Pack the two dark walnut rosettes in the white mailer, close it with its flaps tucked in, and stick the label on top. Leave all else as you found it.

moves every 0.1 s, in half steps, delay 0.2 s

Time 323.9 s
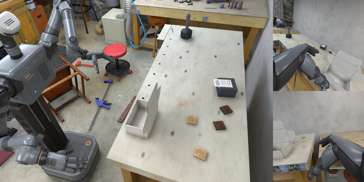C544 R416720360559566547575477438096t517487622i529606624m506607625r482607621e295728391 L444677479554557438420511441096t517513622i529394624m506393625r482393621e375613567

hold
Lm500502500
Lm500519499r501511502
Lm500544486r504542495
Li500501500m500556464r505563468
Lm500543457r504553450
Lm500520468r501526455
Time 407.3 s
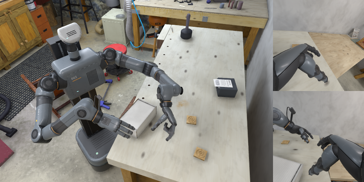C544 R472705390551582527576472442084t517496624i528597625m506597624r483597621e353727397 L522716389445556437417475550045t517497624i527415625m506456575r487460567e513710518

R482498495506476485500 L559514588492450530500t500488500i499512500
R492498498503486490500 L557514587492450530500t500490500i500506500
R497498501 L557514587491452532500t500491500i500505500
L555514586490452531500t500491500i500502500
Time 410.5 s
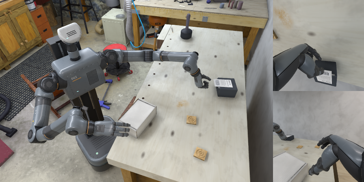C544 R467704390553573542583462460084t517496624i528597625m506597624r483597621e348729399 L610732493590536523521416551014t517475623i525433625m506456575r487460567e511708547

hold
hold
hold
hold
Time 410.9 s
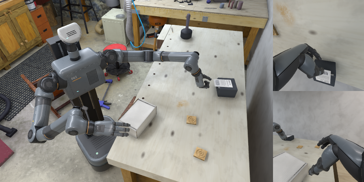C544 R467704390553573542583462460084t517496624i528597625m506597624r483597621e348729399 L611732493590536523520417551014t517475623i525433625m506456575r487460567e511708547

L501500503
hold
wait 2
L518500496
L539502492t500497500i500502500
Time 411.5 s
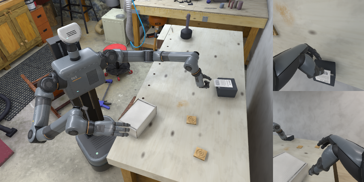C544 R467704390553573542583462460084t517496624i528597625m506597624r483597621e348729399 L611732493590536523520417551014t517475623i525433625m506456575r487460567e511708548

L545504488t500495500i500504500
L538502489
L522500494500500500500t500496500i500504500
Li500503499r500500499
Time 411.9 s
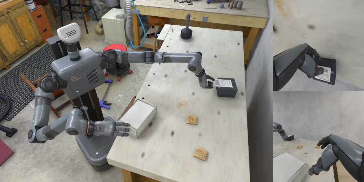C544 R467704390553573542583462460084t517496624i528597625m506597624r483597621e348729399 L618732492590537523520417551011t517472623i525434625m506456575r487460567e513707541

Lt500499500i500501500
Lt500499500i500502500
Lt500495499i499505499m500500498r500500498
Lt500496500i500503500m500500499r500500501
